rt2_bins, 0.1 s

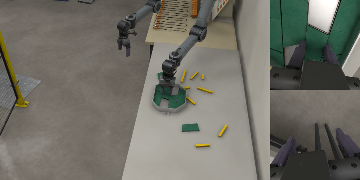R 491 -101 59, 0 0 -100, 0 -100 0, 94. L 503 405 29, 0 0 -100, 68 -73 0, 44. Base. Camera 1488 1453 1301, -43 -61 -66, -82 57 1

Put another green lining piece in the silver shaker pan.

0 128 128 128 128 128 128 0 128 128 128 128 128 128 95 128 128 128
